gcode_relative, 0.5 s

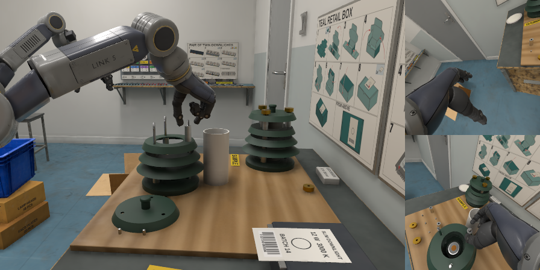R 479 -238 179, 7 40 -92, 99 -16 0, 16, tips 15 26 124, 15 69 126, 7 44 72, -10 41 64, -21 38 58. L 435 274 219, 0 0 -100, -100 0 0, 96, tips 15 12 123, 21 -106 124, 4 -106 125, -13 -107 122, -28 -104 102. Base. Camera 67 -813 321, 60 76 -25, 79 -62 0

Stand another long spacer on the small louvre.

T1 G91 G1 X39.6 Y67.8 Z3.1 A0.0 B0.0 C0.0 S16.0
T1 M100 (middle) 0.1 -0.1 1.9
T1 M100 (ring) 0.0 -1.0 0.8
T1 M100 (little) -0.5 1.0 0.9
